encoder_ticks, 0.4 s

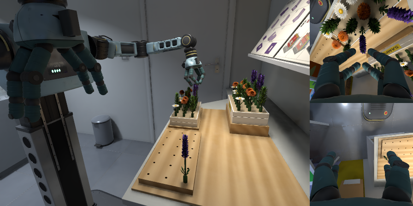R joints 138 55 -124 107 -64 89 135, 439 -250 346, 0 0 -100, 0 100 0, 112, tips 19 -66 131, 19 66 131, -19 66 131, -19 -66 131. L joints 70 75 -64 85 93 -81 -121, 523 434 231, 23 -19 -95, 64 77 0, 25, tips 19 22 131, 19 -20 131, -19 -10 128, -19 10 128. Torso joints 730. Base. Camera 685 -422 413, -41 85 -32, 91 42 -6
3614,2671,637,3271,1323,3065,3580,112,19,-66,131,19,66,131,-19,66,131,-19,-66,131,2841,2896,1318,3014,3104,1131,672,25,19,22,131,19,-20,131,-19,-10,128,-19,10,128,730,0,0,2048

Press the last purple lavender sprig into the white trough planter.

3615,2670,638,3269,1324,3067,3578,112,19,-66,131,19,66,131,-19,66,131,-19,-66,131,2940,2850,1303,3061,3096,1055,777,27,19,22,132,19,-21,131,-19,-20,130,-19,21,130,728,0,0,2048
